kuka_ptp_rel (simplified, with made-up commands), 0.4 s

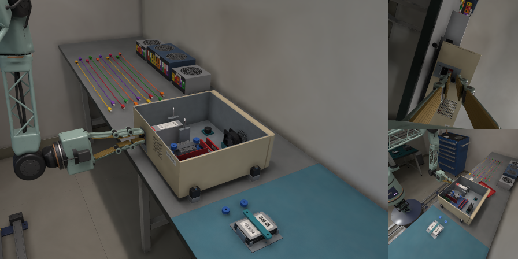R joints -65 70 124 -114 96 -89, 606 502 892, 100 -1 0, 0 20 98, 19. Torso joints 149. Base. Camera 283 -414 1512, 44 73 -52, 87 -49 5

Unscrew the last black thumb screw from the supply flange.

PTP_REL {A1 -0.10, A2 -0.12, A3 0.01, A4 0.20, A5 0.01, A6 35.31}
